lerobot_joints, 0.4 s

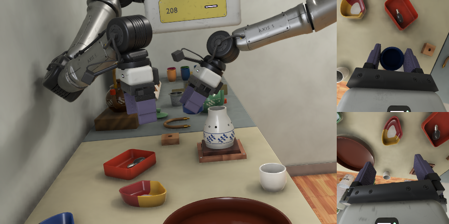R joints 43 25 -43 101 49 -113 119, 515 -154 210, 1 2 -100, -94 -35 -1, 94. L joints 77 25 -114 126 39 -44 -140, 332 -41 173, 10 -59 -80, -99 -17 0, 55. Torso joints 429. Base. Camera 1337 -61 424, -97 -4 -26, -1 99 -10
{"right_j1.pos": 42.9, "right_j2.pos": 24.6, "right_j3.pos": -42.7, "right_j4.pos": 100.9, "right_j5.pos": 49.3, "right_j6.pos": -113.3, "right_j7.pos": 118.7, "right_grip.pos": 100, "left_j1.pos": 76.5, "left_j2.pos": 24.6, "left_j3.pos": -113.7, "left_j4.pos": 125.6, "left_j5.pos": 38.5, "left_j6.pos": -43.6, "left_j7.pos": -140.2, "left_grip.pos": 58, "t1.pos": 429.3, "forward.pos": 0.0, "left.pos": 0.0, "turn_left.pos": 0.0}

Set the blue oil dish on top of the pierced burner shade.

{"right_j1.pos": 42.9, "right_j2.pos": 24.6, "right_j3.pos": -42.8, "right_j4.pos": 100.9, "right_j5.pos": 49.2, "right_j6.pos": -113.3, "right_j7.pos": 118.6, "right_grip.pos": 100, "left_j1.pos": 70.0, "left_j2.pos": 35.3, "left_j3.pos": -113.6, "left_j4.pos": 140.5, "left_j5.pos": 25.4, "left_j6.pos": -55.1, "left_j7.pos": -131.6, "left_grip.pos": 55, "t1.pos": 429.6, "forward.pos": 0.0, "left.pos": 0.0, "turn_left.pos": 0.0}
